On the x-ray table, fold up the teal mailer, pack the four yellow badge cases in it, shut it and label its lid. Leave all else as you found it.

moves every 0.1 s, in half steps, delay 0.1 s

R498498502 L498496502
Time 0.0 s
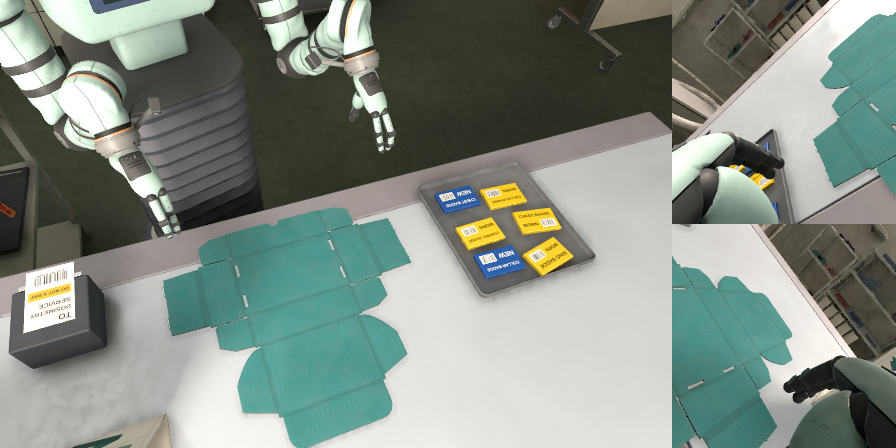C554 R433649362500600500557500418081t513490603i518589604m503590605e379654417 L521647411500600500443500582081t513510603i518411604m503410605e483651478

B498504497
B492513488
B485525477
B479537467
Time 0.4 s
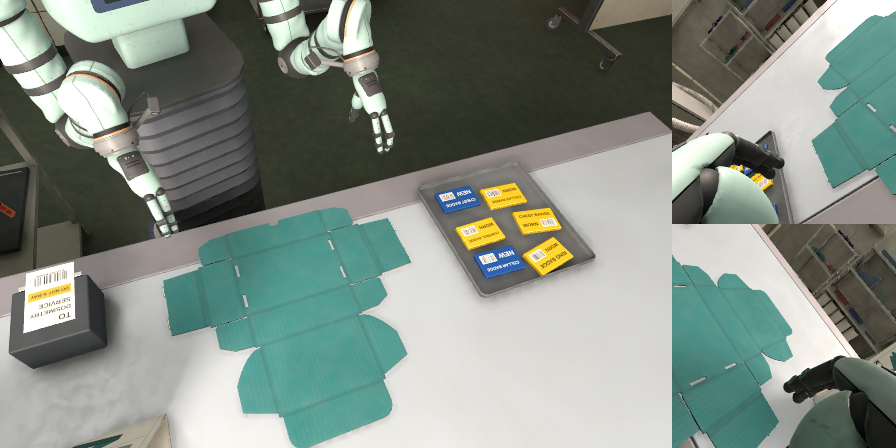C554 R431650364500600501555501416081t513490603i518589604m503590605e379654420 L521647410500600501445499584081t513510603i518411604m503410605e484651479

B474545460
B472550456
B472550455
B473547457
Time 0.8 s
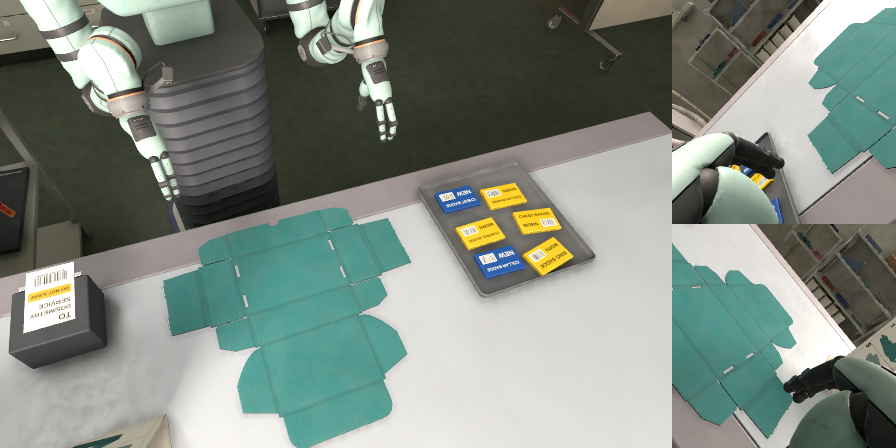C554 R430648385500600500544500410081t513490603i518589604m503590605e384654443 L524646419500600500456500590081t513510603i518411604m503410605e495651490

B476541463
B482532472
B489520482
R494500494 L494498494
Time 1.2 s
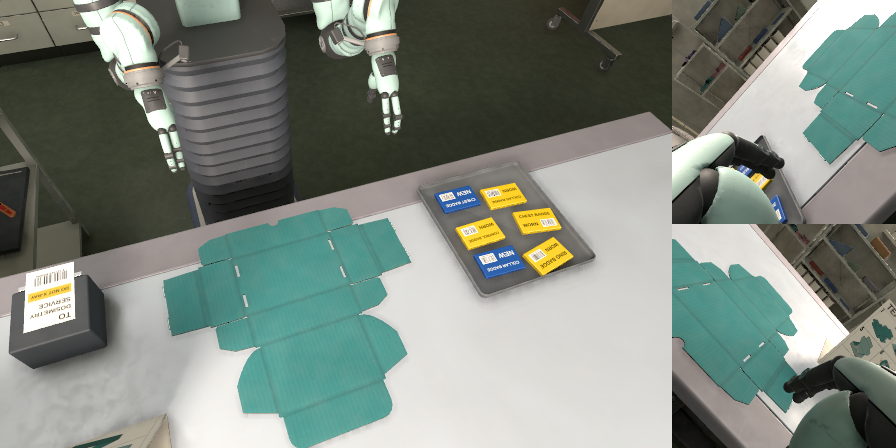C554 R430648400500600500534500406081t513490603i518589604m503590605e391654464 L528646425500600500466500594081t513510603i518411604m503410605e507651498

hold
hold
hold
hold
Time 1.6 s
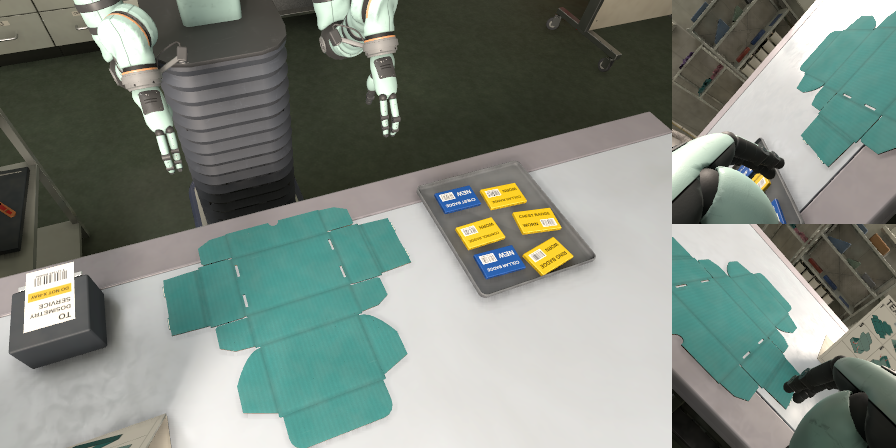C554 R429649399500600501534501406081t513490603i518589604m503590605e392654466 L527647423500600501466500594081t513510603i518411604m503410605e508651498

hold
hold
hold
hold
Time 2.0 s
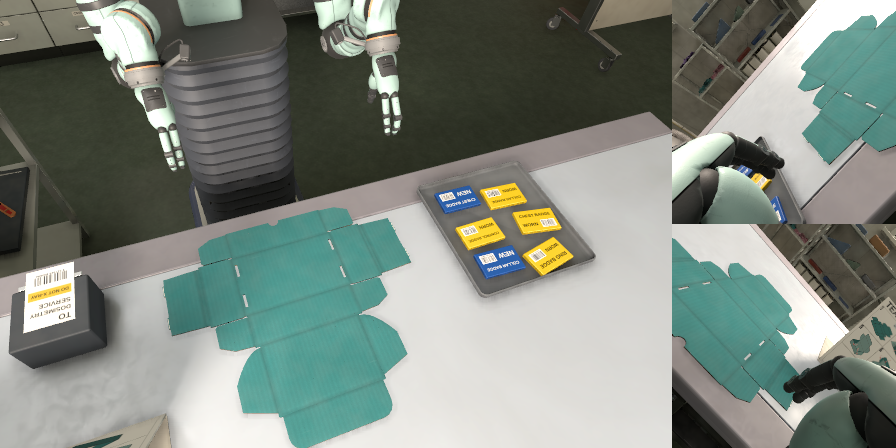C554 R430649400500600500534500406081t513490603i518589604m503590605e392654467 L528647424500600500466500594081t513510603i518411604m503410605e508651499

hold
R498498502 L498498502
R500508504e479512485 L500508504e494512498
R500524502e459528468 L500524502e488528491
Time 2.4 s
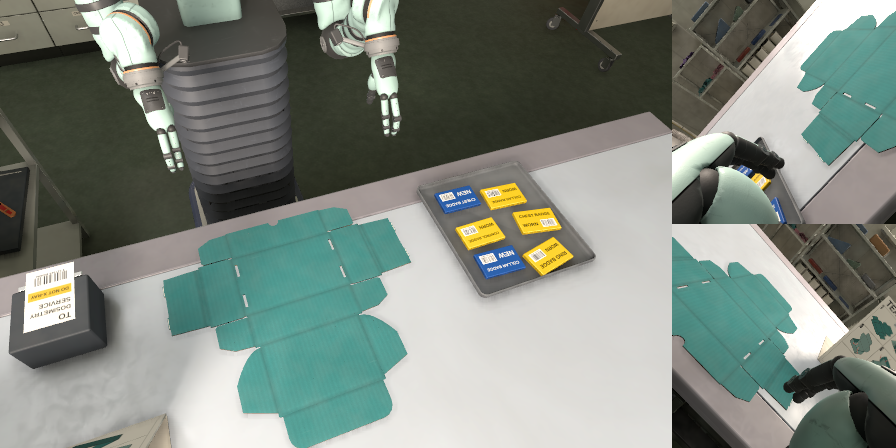C554 R430649400500600500534500406081t513490603i518589604m503590605e392654467 L528647424500600500466500594081t513510603i518411604m503410605e508651499

R498538500e456540462 L498538500e486544489
R498548498502500500500e454544462 L498548498502500500500e486550493
R498550500e456542466 L498550500e486550495
R498544502e463538470 L498544502e486548493
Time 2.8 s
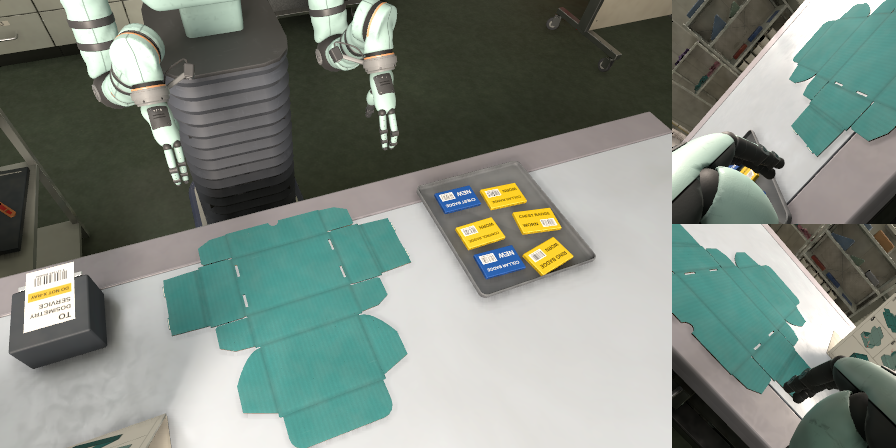C554 R430659399499600501534501406081t513490603i518589604m503590605e382661459 L528657423500600501466499594081t513510603i518411604m503410605e506660498

R498538504e473538473 L500536504e488546489
R500536502e477538471 L500534504e489546487
R500534502e478536467 L498536502e485546485
R498534500e481538471 L500534500e483546481
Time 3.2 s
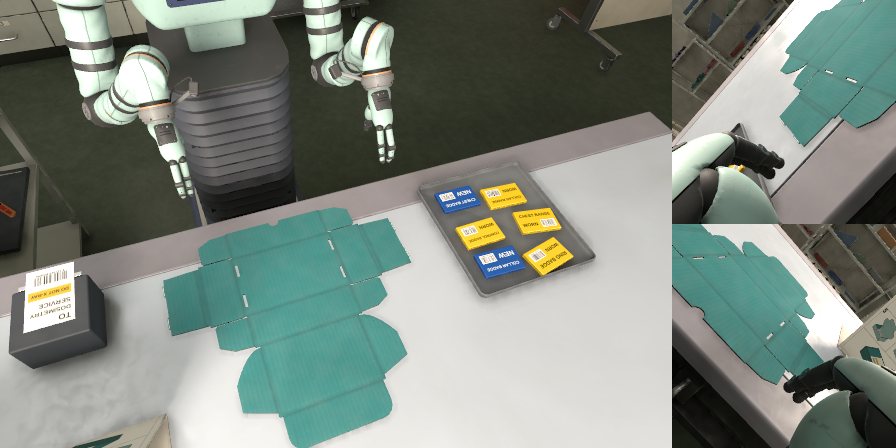C554 R430669400499600501534501406081t513490603i518589604m503590605e375670453 L527667424500600501466499594081t513510603i518411604m503410605e503670496

R498532502e495542482 L500532500e479546477
R500524502e514548491 L498522502498500500500e471544469
R500508502498500500500e522538495 Le468528464
Re514516499
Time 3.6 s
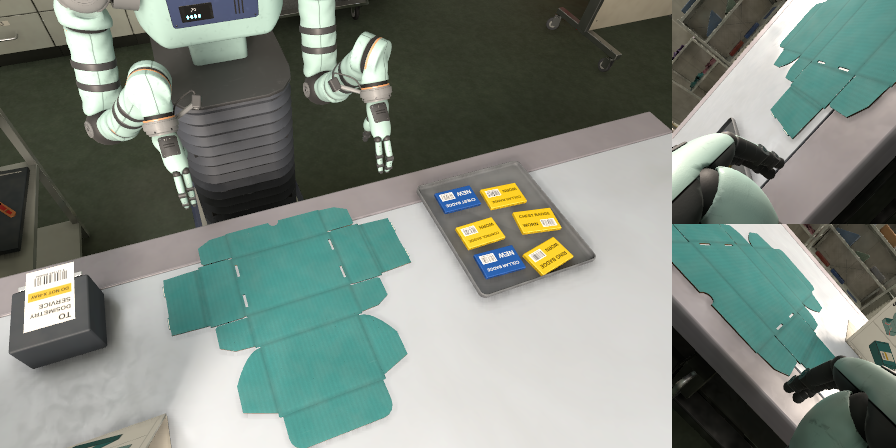C554 R430676399500600501534501406081t513490603i518589604m503590605e374680449 L527674424499600500466499594081t513510603i518411604m503410605e498680491

hold
hold
hold
R500498498 L500500498
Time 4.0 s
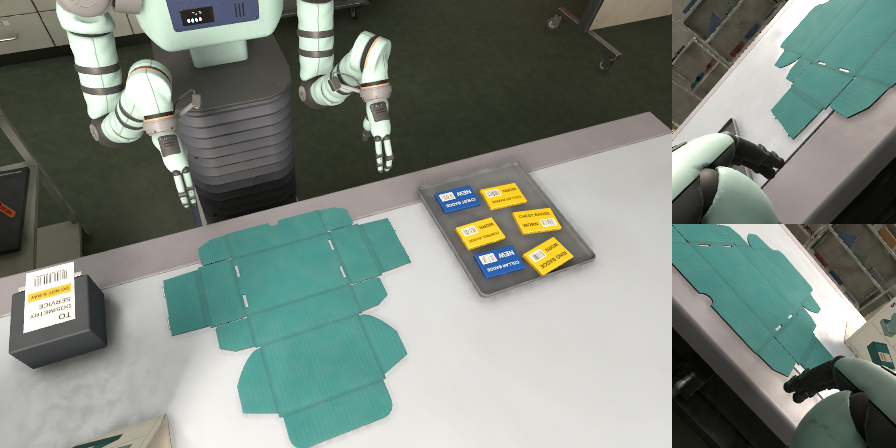C554 R430675400499600500534500406081t513490603i518589604m503590605e376682449 L527673424500600500466500594081t513510603i518411604m503410605e495681488

R505498482498498498500 L503500480498502498500e524500501
R510500460496496496500 L508500458494504498500e554498505
R515500435494494496500 L511502432492506498500e588490502
R520500415492492496500 L514504413488508497500e606478495
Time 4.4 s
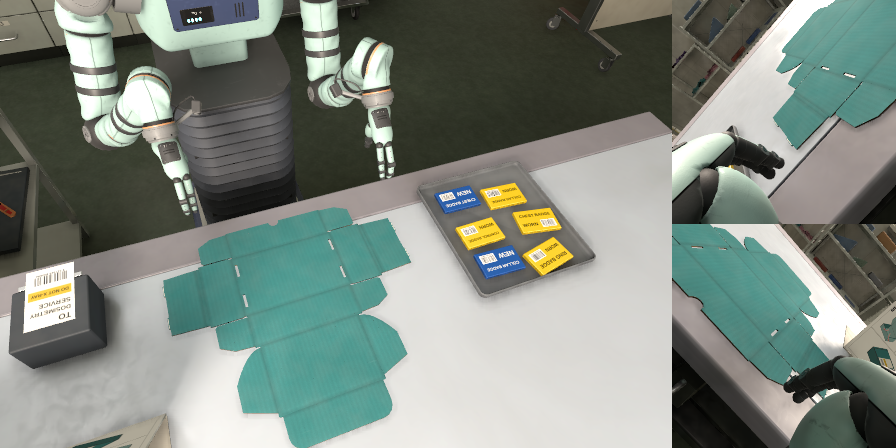C554 R431675393501600498536498407081t513490603i518589604m503590605e374680444 L529673417501600498468502595081t513510603i518411604m503410605e501681488

R521500405490492496500 L517504403486510499500e583472478
R521500403488492493500 L517504401486510499500e552470462
R521498403488492493500 L515502401486510497500
R521498403490490494500 L515502401486510497500
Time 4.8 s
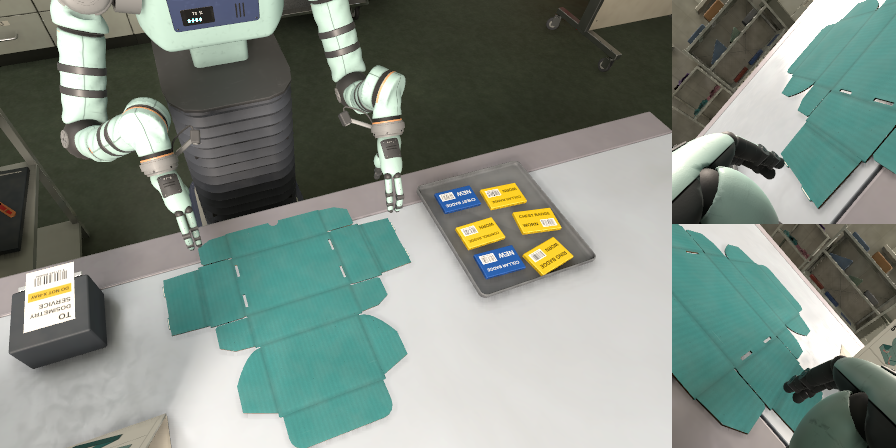C554 R436676372505600492541491409081t513490603i518589604m503590605e370673430 L532675394502599490475510596081t513510603i518411604m503410605e518676483

R521498403488490493500 L515502401486510497500
R523500403488492493500 L515502401486510497500
R523500403488492493500 L515502401486510497500
R523500405488490493500 L517502401484508497500
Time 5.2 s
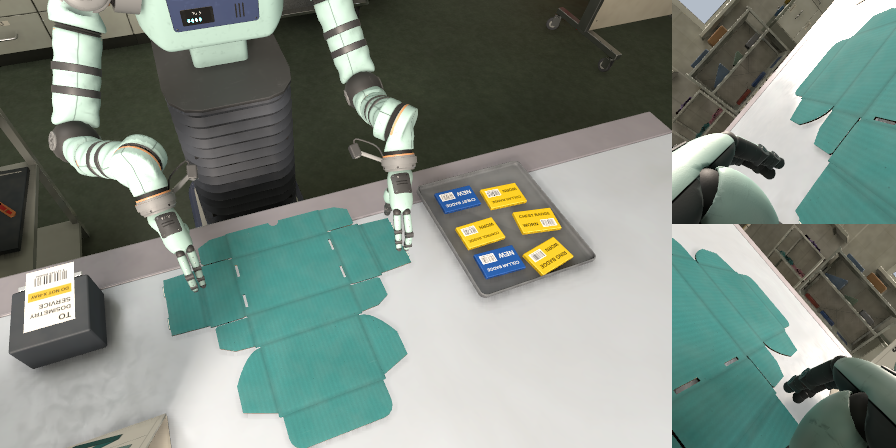C554 R442676349509599486547483413081t513490603i518589604m503590605e371665419 L536676372502598481483519597081t513510603i518411604m503410605e523668471

R521498405488490495500 L517502401484508497500
R521498403490492496500 L515500405486510497500
R523500403490492494500 L510500424488508497500
R522500409488492493500 L508498450492504498500
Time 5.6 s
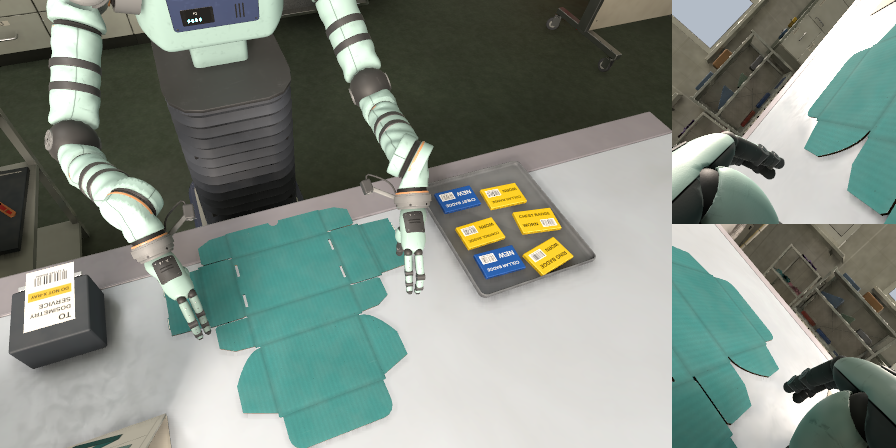C554 R447677327514597480552476418081t513490603i518589604m503590605e377656409 L539677350502596472490528595081t513510603i518411604m503410605e525655457

R515498431490494496500 L503498476
R510496454492496498500
R507496478 L498496502498502500500
hold
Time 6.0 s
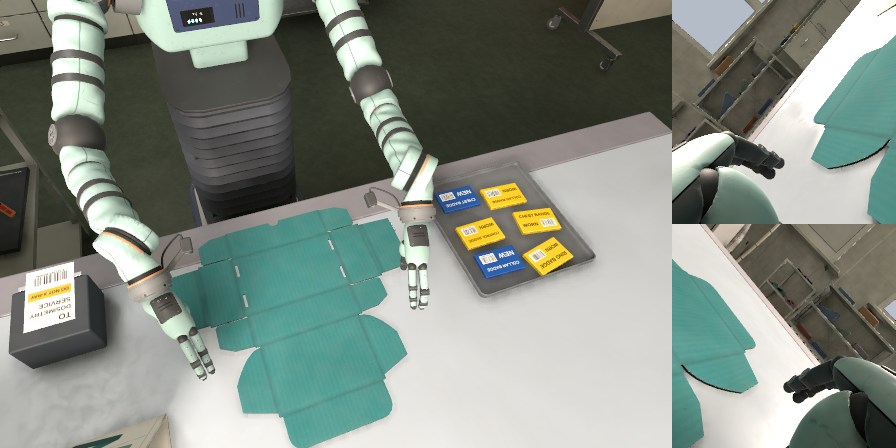C554 R450677313518595475554469422081t513490603i518589604m503590605e386646402 L540677345503595470491530595081t513510603i518411604m503410605e524650452

R500498502
L498496504
hold
hold
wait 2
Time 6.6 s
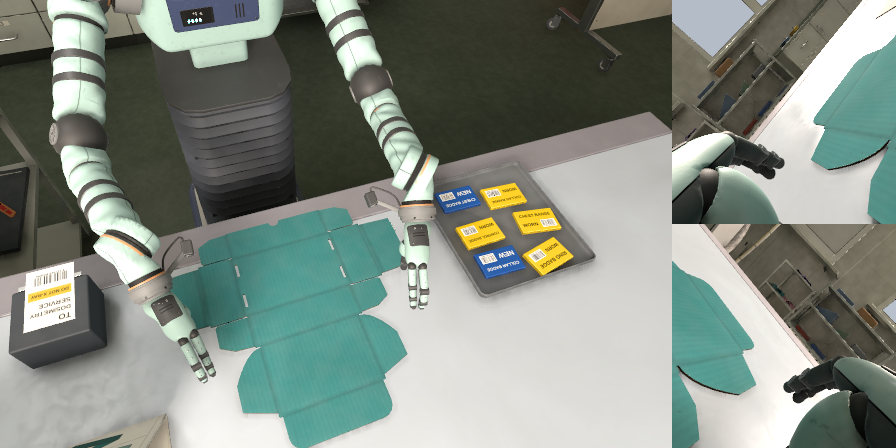C554 R450677312518595475554469422081t513490603i518589604m503590605e387645402 L540677345503595469492531595081t513510603i518411604m503410605e525650452

R498496506 L498496504
R498494508 L498494506
hold
hold
hold
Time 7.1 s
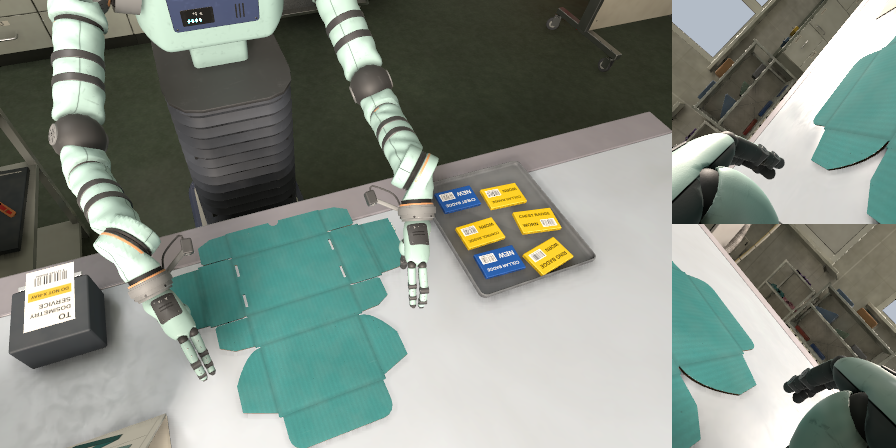C554 R450677313518595475554469422081t513490603i518589604m503590605e387646402 L540677345503595469492531595081t513510603i518411604m503410605e525650453

R500514502 L498514504
R498532502 L498532504
R498530504 L498530502
R500518504 L498518502
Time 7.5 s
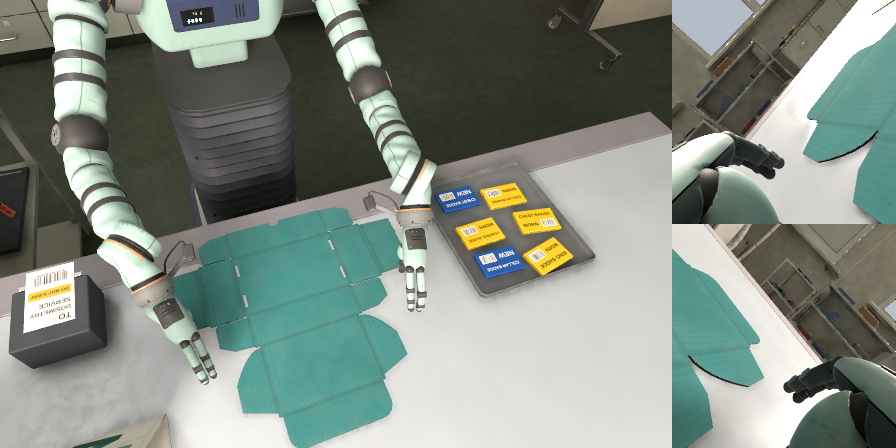C554 R450682313518595475554469422081t513490603i518589604m503590605e388647403 L540683345502595469492531595081t513510603i518411604m503410605e524651453

R500508504 L498506504
hold
hold
R500496504
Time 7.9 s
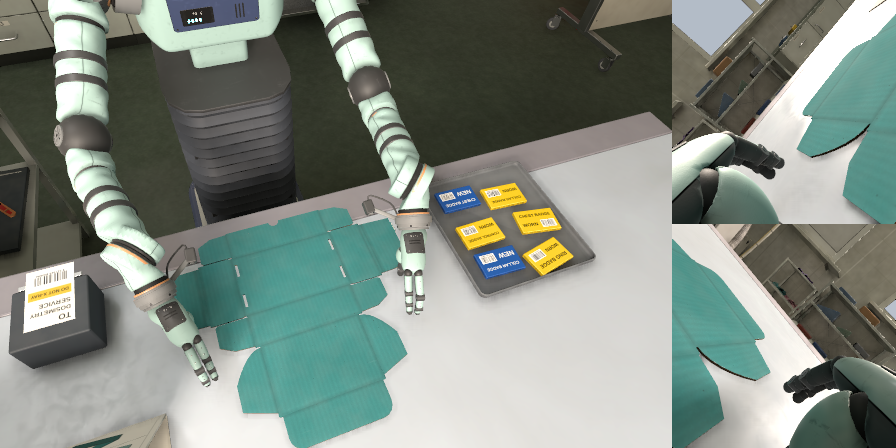C554 R450684313518595475554469422081t513490603i518589604m503590605e388647403 L539684345503595469492531595081t513510603i518411604m503410605e524651453

hold
R500500504 L500500502
R500504504 L500504504
L500504504
hold
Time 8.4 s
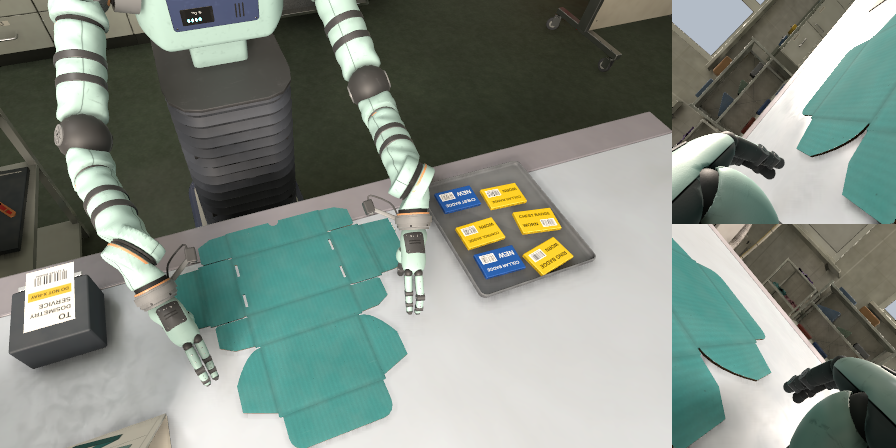C554 R450684313518595475554469422081t512490603i518589604m503590605e388647403 L539684345502595469492531595081t513510604i518411604m503410605e524651453

hold
R495504514t502498500 L495504516t500502499
R489502529 L490502532
R484502541 L486502543
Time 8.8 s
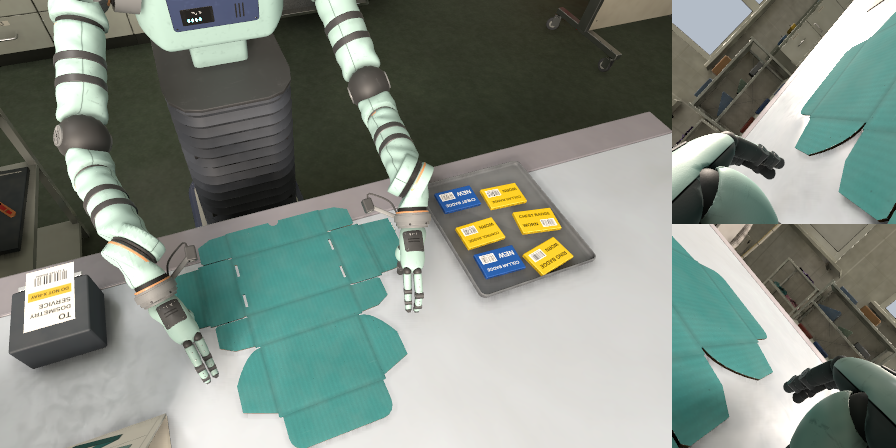C554 R449684315517595475555470422081t512491604i518589604m503590605e388648403 L539684347502595470492530595081t512508604i518411604m503410605e524652454

R482502549t502497499 L482504549
R481502553t501497499 L481502553t501505499
R481502553 L481502553
R481502553t501496499 L482502551
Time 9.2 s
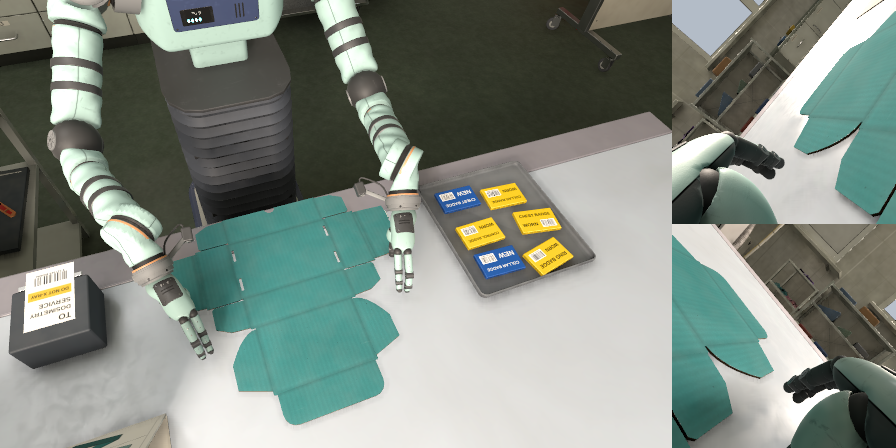C554 R446684325517595475554469422081t513490603i518589604m503590605e379656409 L535684358503595470492530595081t512510603i518411604m503410605e524661463

R479502553 L480502551t502503499
R479502553 L479502553
R481502553 L481502553
R482502551 L482502551t501502499
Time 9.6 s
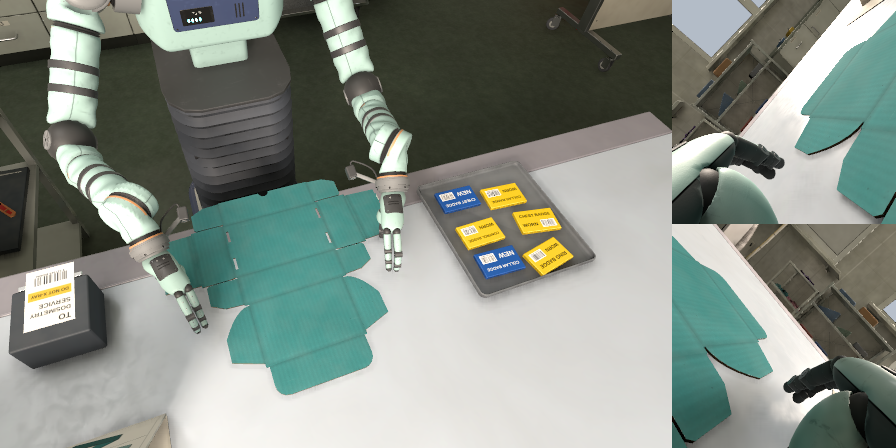C554 R442684336517595475554469422081t513489603i518589604m503590605e371662416 L531684369503595470492530595081t513511603i518411604m503410605e523669473

R482502549 L482502549
R484502541 L484502541t501501499
R489502529t500498499 L489502529
R493502516 L493502516t500501499
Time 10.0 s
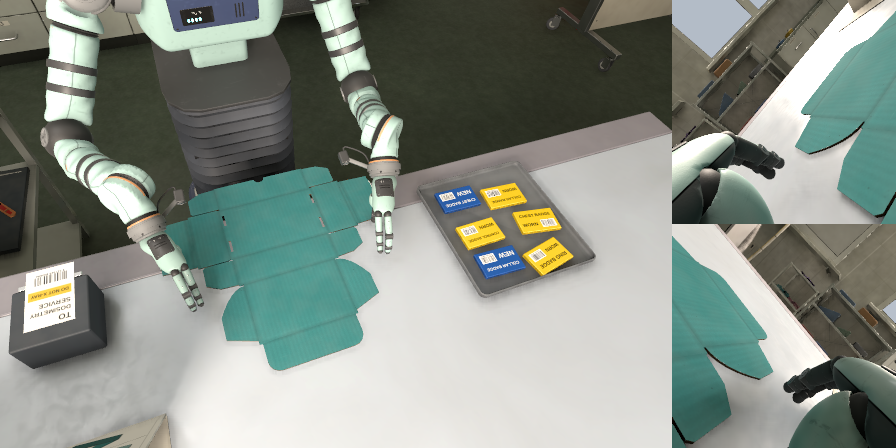C554 R438684345517595475554469422081t513489603i518589604m503590605e365666422 L528684378503595470492531595081t513511602i518411604m503410605e521674481

L496502506t501501499
Lt498500499
R500502502t500498500 Lt501500500
Lt503500500
R500498502 L500496500t503500500
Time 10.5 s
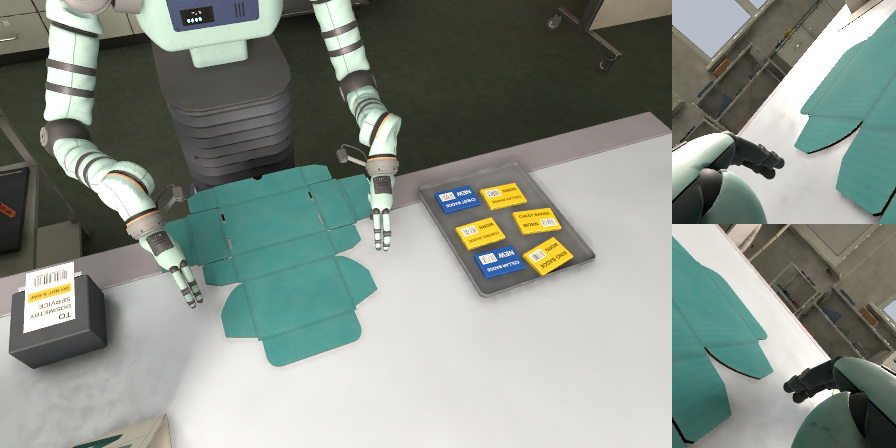C554 R438684347517595475554470422081t513489603i518589604m503590605e364667423 L528684379503595470492530595081t512510602i518411604m503410605e521674483

R500480504t500499499 L502476494t500499500
R502458508496496500500 L505456488500496504500t502500501
R514458533488488507500t500501501 L504458490507490520500t499500501
R527474559479480517500t500502501 L502474496512484539500t500501501
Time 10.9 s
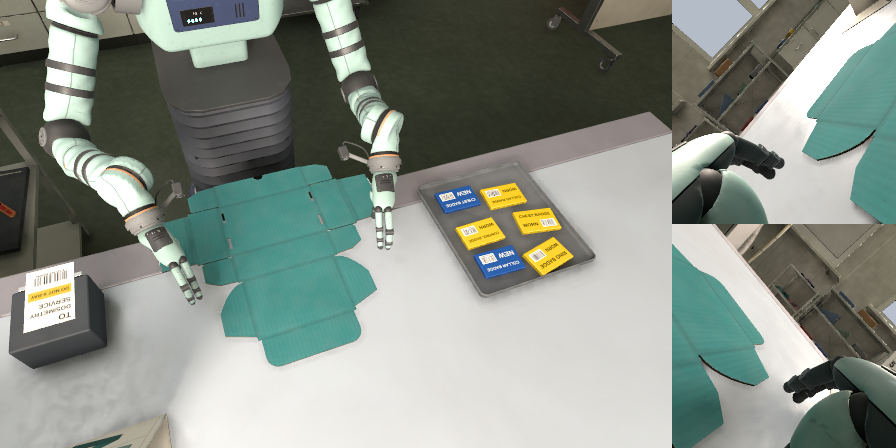C554 R439679348517595473557468424081t513487602i518589604m503590605e364666423 L528679377500596471489529595081t514510602i518411604m503410605e521672478

R536490580471472523500 L502486500516478547500t500501501
R544502590467466526500 L504492500520476551500t502501500
R546508594467466528500 L502494500520478553500t499500500
R546510594467466528500 L502496500518478551500e511482476
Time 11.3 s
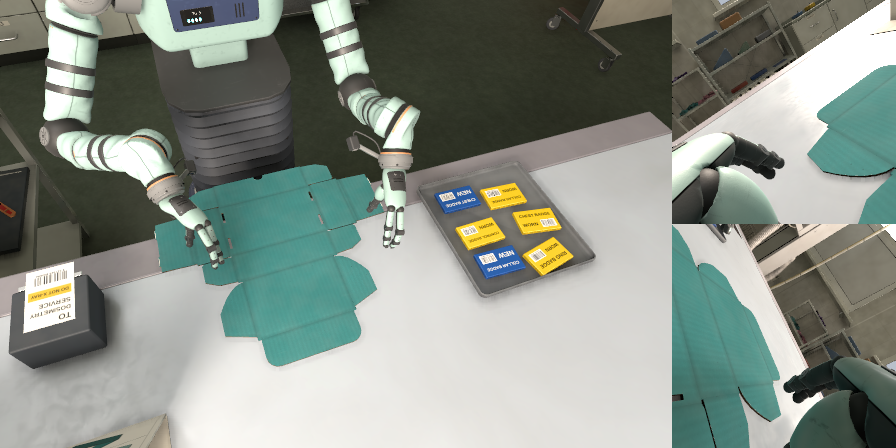C554 R446677362509590457574465443081t513489603i518589604m503590605e362669427 L528676377473594480469511594081t515511603i518411604m503410605e519670472

R544510596465466528500 L502496502518476551500
R544510596465466528500e506506506 L504496502520476551500
R544510594467466528500e510504500 L504496502520478551500
R542510592467466528500 L502496502518478551500
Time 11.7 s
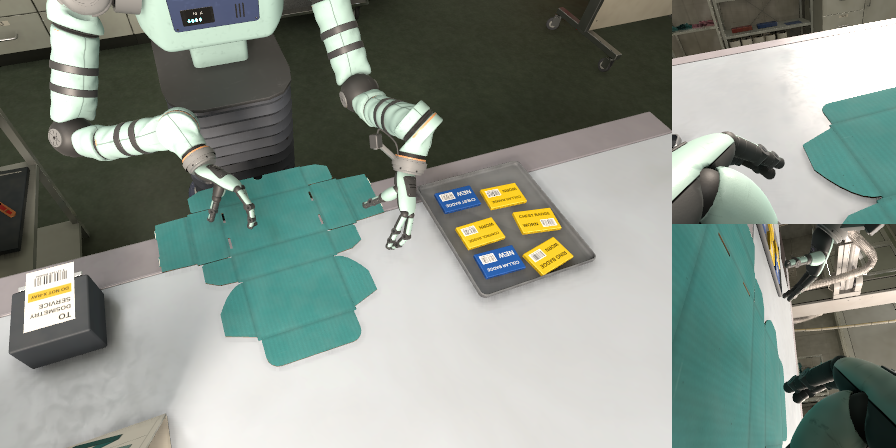C554 R456679383504577436592473473081t513489603i518589604m503590605e363672431 L528676377441579485454482587081t513510603i518411604m503410605e520667468

R542510592467464528500 L500498504518476551500
R540510588469466527500 L500498504520476551500
R529516563477476519500 L500500504520478551500
R516522535487488511500 L500500504520478551500
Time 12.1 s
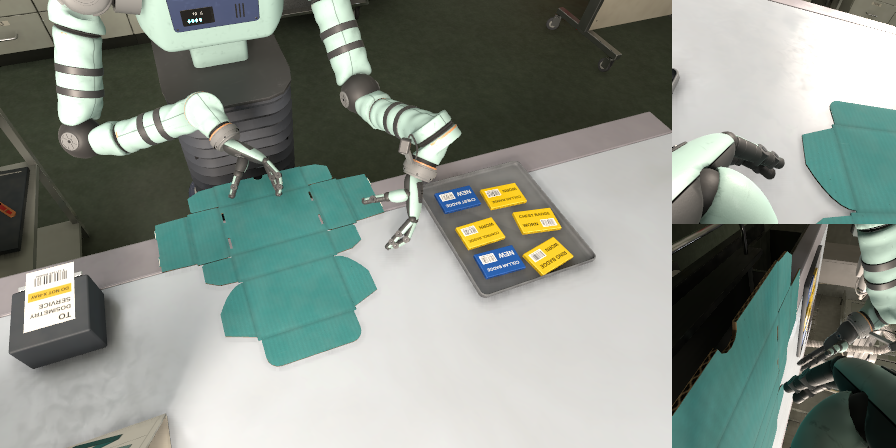C554 R466682404509557419600493506081t513489603i518589604m503590605e369674432 L527675377415549481454447572081t513511603i518411604m503410605e521665465

R505526514 L498498504518476551500
R500526504500498500500 L496498504518478549500
R498520502 L496498504514482541500
R498514502 L496498502511486529500
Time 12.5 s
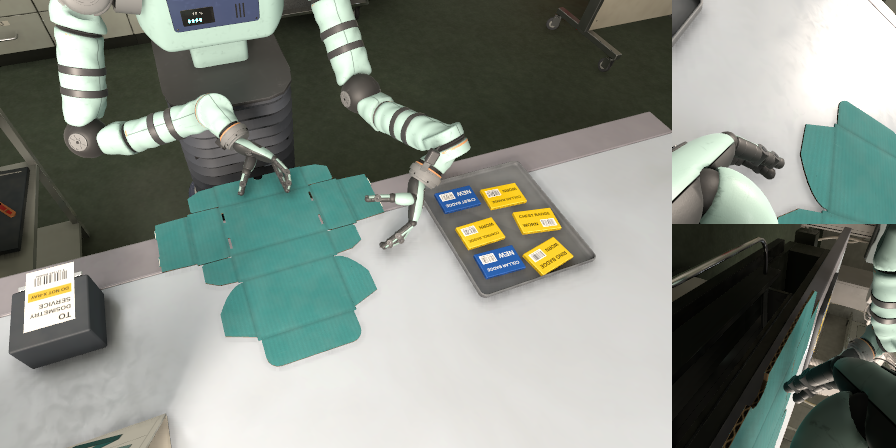C554 R468687407510554417599496509081t513489603i518589604m503590605e369674433 L527674377406520472467425557081t513511603i518411604m503410605e521665465

R498508500 L484498497505494514500e500502504
R498502500 L468498492502498504500e502504508
L453500486e502506508
Ri502499500 L439500479e500504506
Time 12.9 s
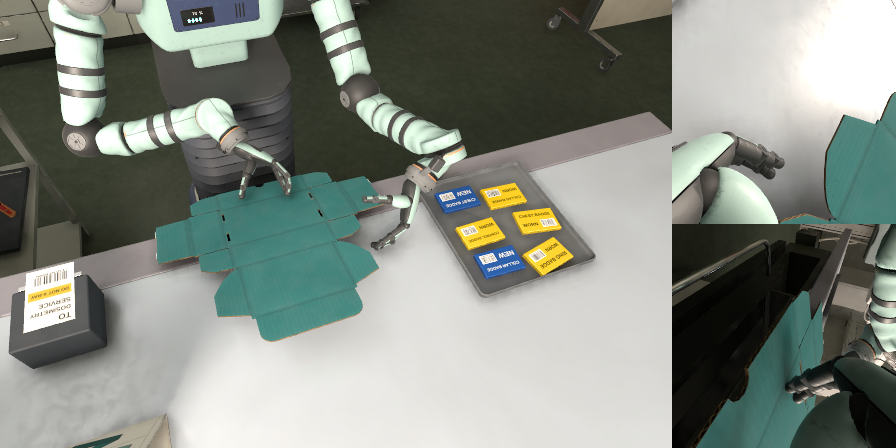C554 R467689407510555417599496510081t513489603i517590604m503590605e368674433 L522674375406509466474418551081t513511603i518411604m503410605e520666467

L433500477e494504502
L435500479e492502498
Ri502499501 L447500483e496500498
R500496500 L462498490e494498496
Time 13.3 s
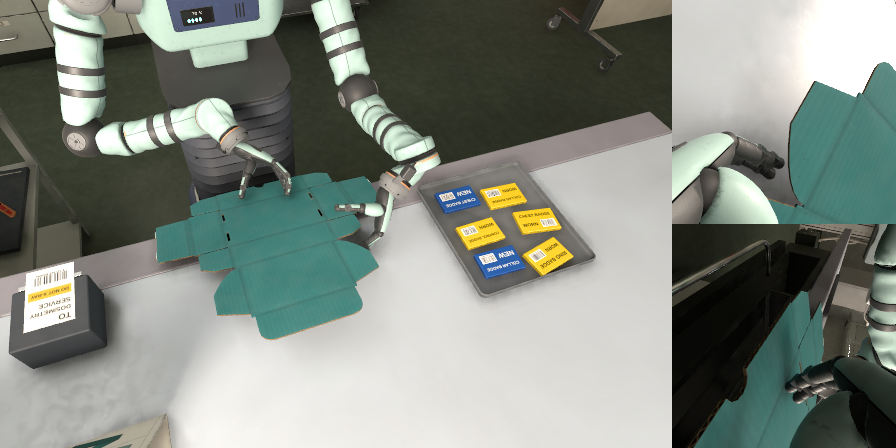C554 R467689407510555417599496510081t513489603i517590603m503590605e368674433 L509675371406509467474418551081t513511603i518411604m503410605e519667467

R502488496i502498501 L478498495e494498496
R505476488i502498501
R507468478
R511466469i499500500
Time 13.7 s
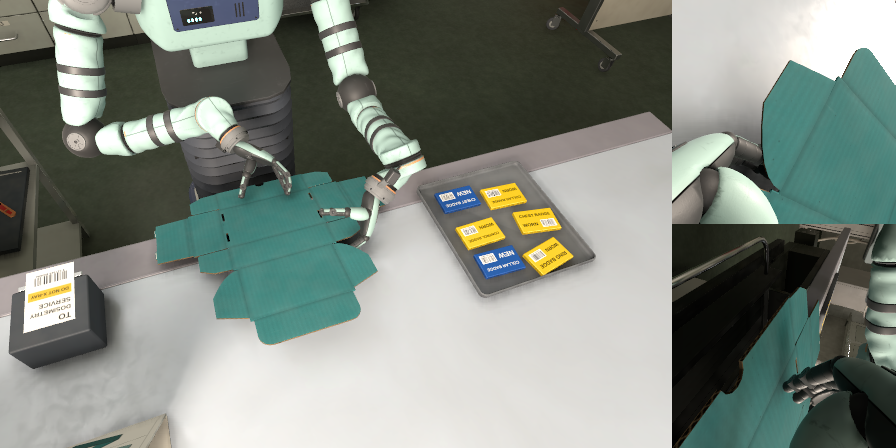C554 R468687405510555417599496510081t513489603i519588604m503590605e369674432 L504675369406509467474418551081t513511603i518411604m503410605e519667467

R516476457i499501500e518478461
R516490449
R516500453i499501500
R514506461
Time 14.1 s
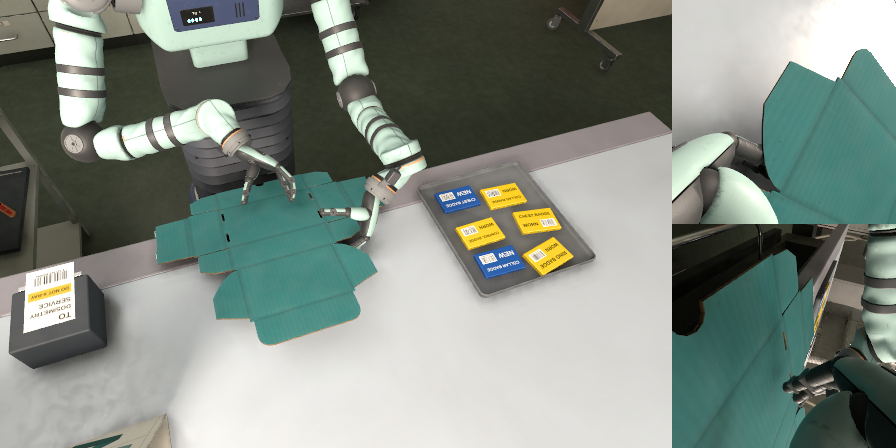C554 R471683396510555417599496509081t513489603i518588605m503590605e372670425 L504675369406509466474418551081t513511603i518411604m503410605e519667467

R507516478
R500524496
R498524502
R500520502
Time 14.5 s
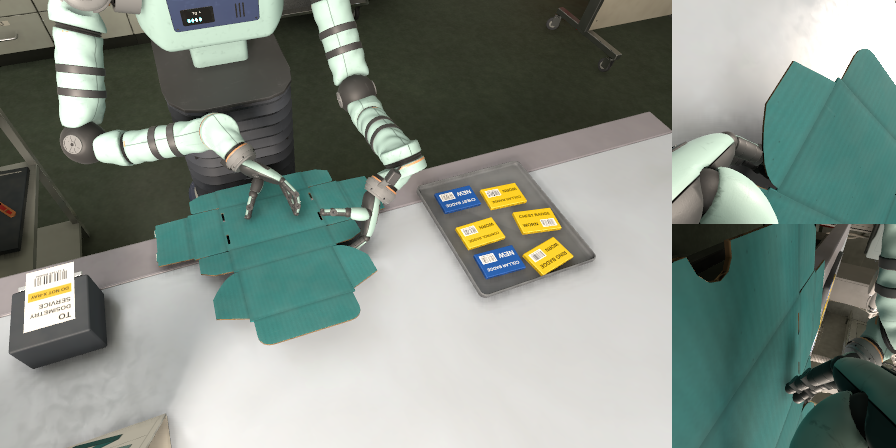C554 R473686390510554417599495510081t513489603i515589604m503590605e373668423 L504675369406509467474418551081t513511603i518410604m503410605e519667467

Ri503500500
R500512500t504501501i505500501 L500496500
R498510500t506501501 Li501502501
Rt507501501i507500501
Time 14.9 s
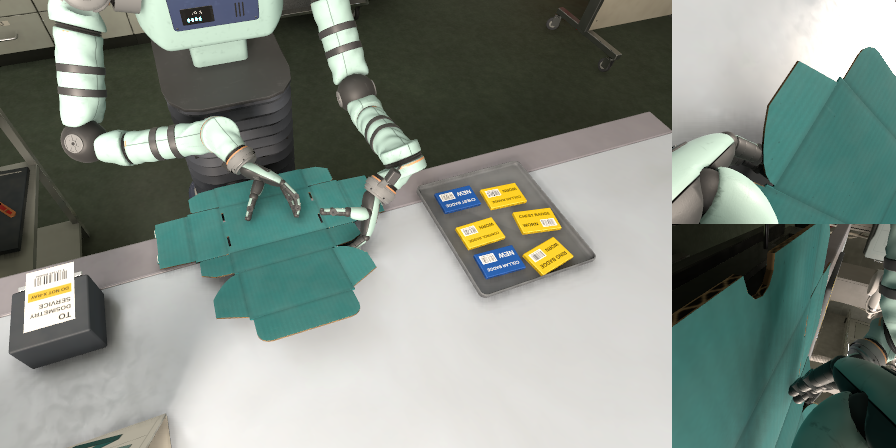C554 R473688390511554417599495509081t508489602i512589604m503590605e373669424 L504675369406509467474418551081t513511603i517409604m503410605e518667467

Rt509501501 L500494502498500500500
Ri508499501 L500484510486504497500i501503501
Rt510501501i509499501 L497474518472508495500e505514524
Rt511501501 L495470528460510494500e508520536
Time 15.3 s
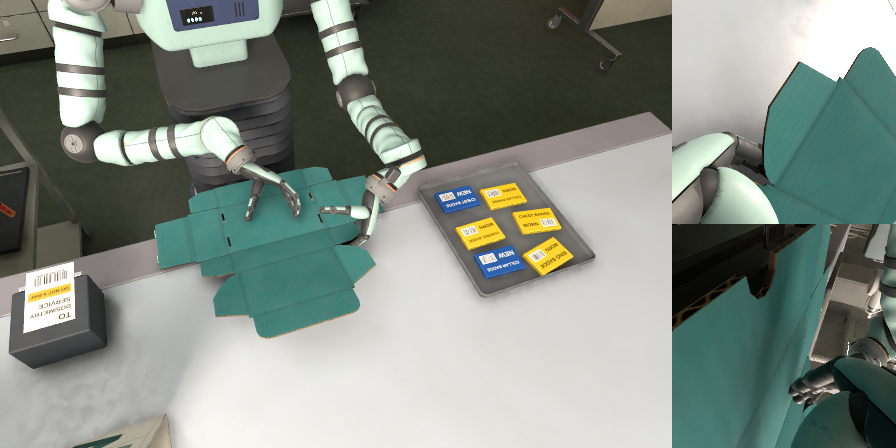C554 R473688390511554417599495509081t508489603i513590604m503590605e373669424 L504674370406508467474420555081t513511603i518410604m503410605e518668468

Rt512501501i510498501 L494470538452514492500e496526542
Rt512501501i510498501 L492472544451512488500e488528543
Rt513502501i511498501 L488478545451510486500e492528552
Ri511498501 L484484547455508486500i501503501e495526554
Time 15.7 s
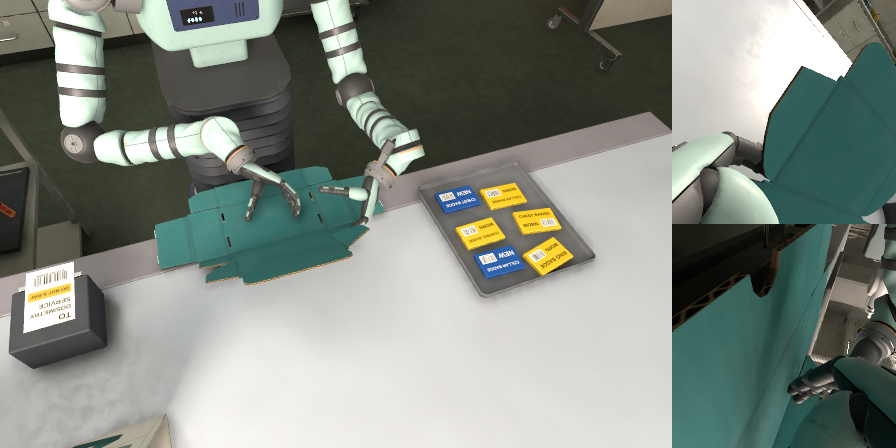C554 R473688390511554417599495509081t510489603i514590604m503590605e373669424 L503669378404505473475445580081t513511603i518410604m503410605e518673477

Rt513502501i511498501 L482488549461506486500e497522556
Rt513502501i510497501 L482490551472504491500e496518552
Ri510497501 L480492551486502497500
Rt513502501 L480500549494502498500
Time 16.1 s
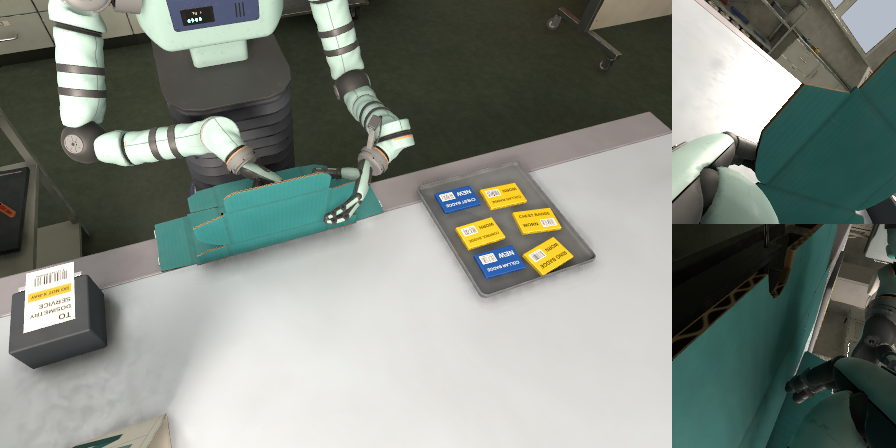C554 R473687390510554416599495509081t511489603i517590604m503590605e373669424 L499666389403507476475473593081t513511603i518411604m503410605e517678490

L482510547496502498500
L484518545496502500500m500503501
L484524541i499500500m499504501e488508545
Rt514503501 L486526535498502500500i499498500e500504542
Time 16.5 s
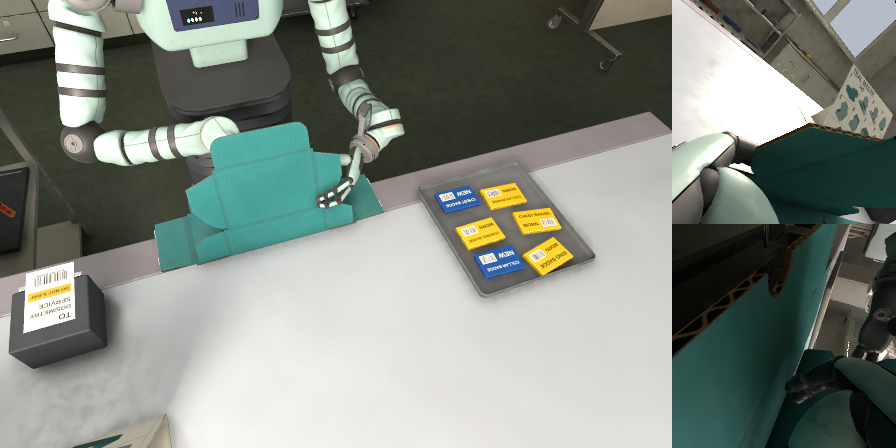C554 R473687390511554416599495509081t512489603i518590604m503590605e373669424 L496668399403507476475477594081t513511603i519413605m505408605e513681500

L489524527m498504501e500502534
L493514516500500500500m498504501
Lm497505501
Ri509496501
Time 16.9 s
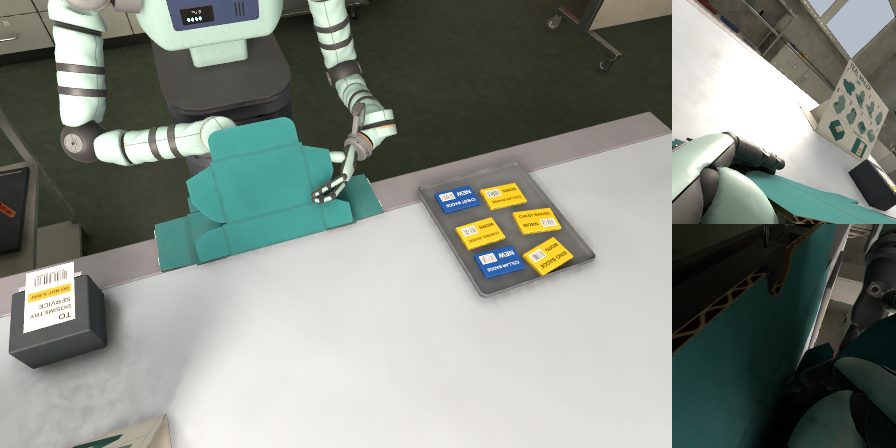C554 R473687390510554416599495509081t512489603i518590604m503590605e373669424 L493673405403507476475479594081t513511603i518412605m506408605e512682508

Lm496507501
Rt514503500
Rt515503500 Lm495508501
hold
Rt516504500i509495501 Lm495508501
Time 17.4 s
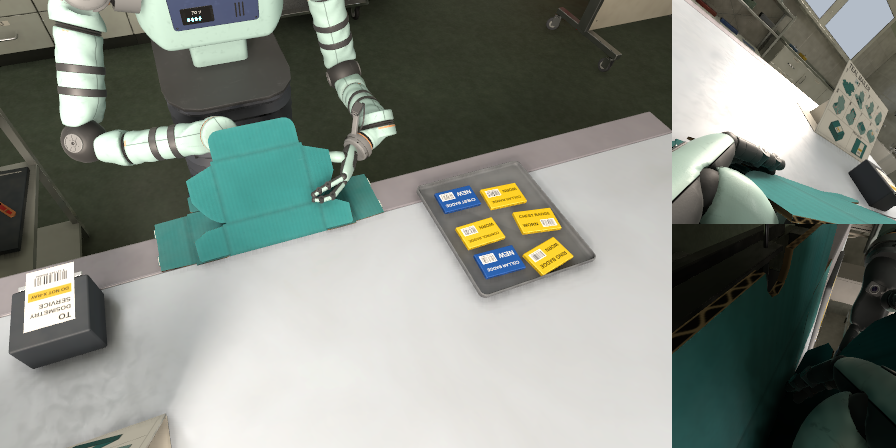C554 R473687390511554416599495509081t512489603i518590604m503590605e373669424 L493673405403507476475480595081t513511603i518413605m505408605e512682508

Rt515504501i509494501 Lm495508501
Rt514504501i508493502 Lm495509501
Ri508492502
Rt516504501i507491503
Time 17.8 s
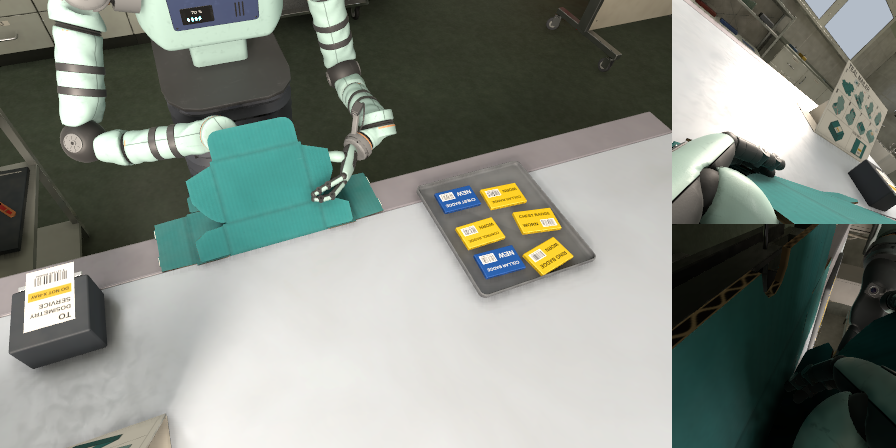C554 R473687390511554416599495510081t512489603i519590604m503590605e373669424 L493673405403507476475480595081t513511603i518413605m504410605e512682508

Ri507489503 Lm496507501
Rt517504501i506488503
Rt516505501i506488503
Ri506487503 Lm496506501
Ri505486503
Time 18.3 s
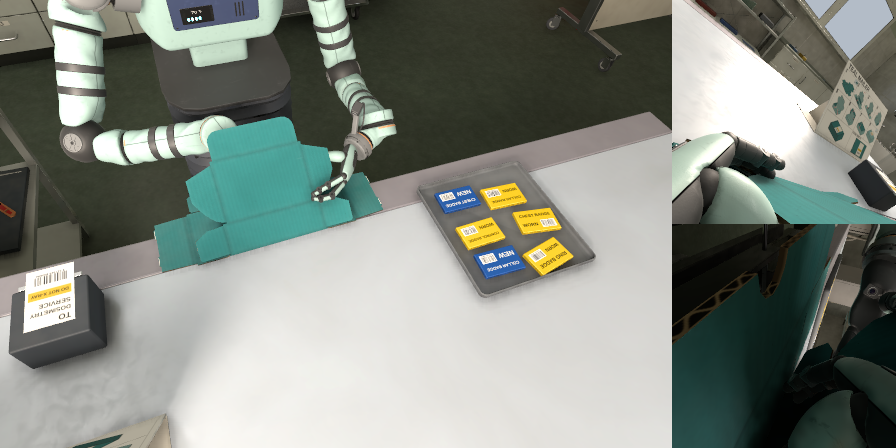C554 R474687391512554417599495511081t513488603i519588604m503590605e373669423 L493673405403507476475480595081t513511603i518413605m503411605e512682508

Lm496505501
Rt515506501i505485503
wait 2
Rt515507502 L505488484
Ri504486503 L511476469506500500500m497505501
Rt515508502 L516470453506500502500m498502501
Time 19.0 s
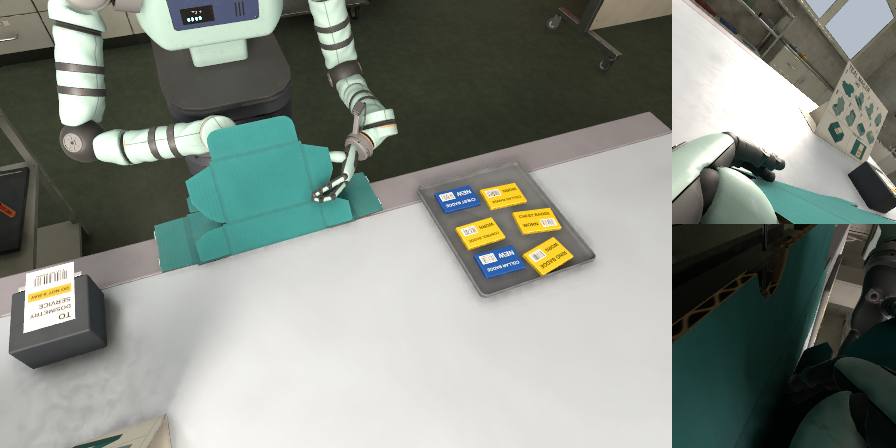C554 R474687391512554417599495511081t513488603i519588605m503590605e373669423 L495670402403507476475478594081t513511603i518413605m500415606e515681504

L521470447506500502500
L536478456506500502500m499498500
R496512498t515508502 L551488470
R496506498 L568494493502498500500m502498499e533484488
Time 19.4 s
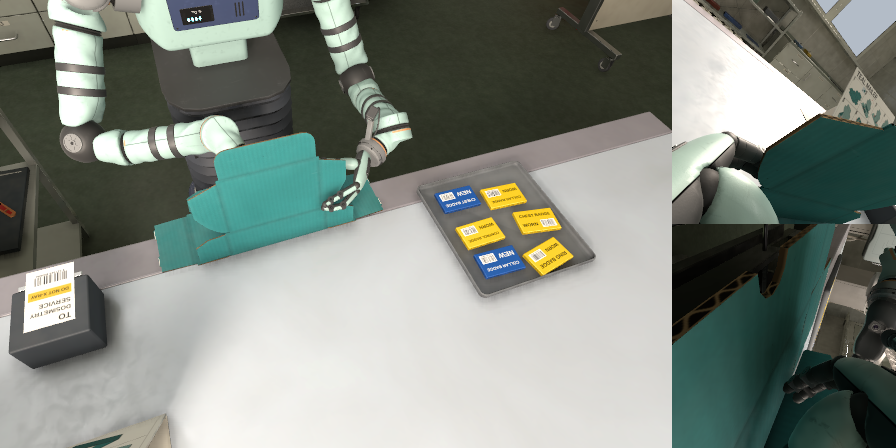C554 R474687391512554417599495511081t513488603i518588605m503590605e373669423 L501666393403506477476475594081t513511603i518413605m500414606e521678496

R496496498t514509502i504486503 L579498516m503497499e534488506
R498482500502502502500 L571500529496496494500m503497499e525492521
R498472500504500502500t510507501i502492501 L548502538490494490500
R492472496520496505500t506504501i499503500 L508506546481488479500m501499500
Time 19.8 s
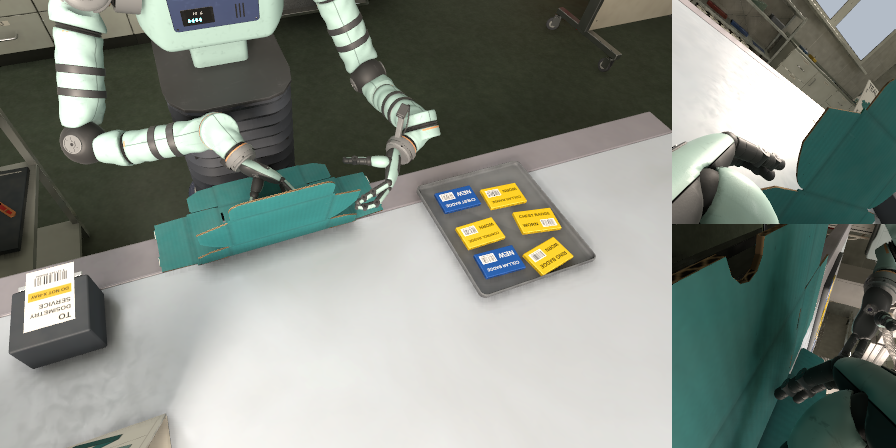C554 R473684390510555417599496510076t523494605i522575607m503590605e373668422 L517666397404509474473477593081t513511603i518412605m503411605e528676497

R484482489538490510500t493497500i496512498 L471510555471482469500
R481488485545486512500t488494499i496513497 L451512558468480462500
R481492483549486512500t488494498 L443514557466480460500
R483494481553486515500 L441516557464480460500e412514584
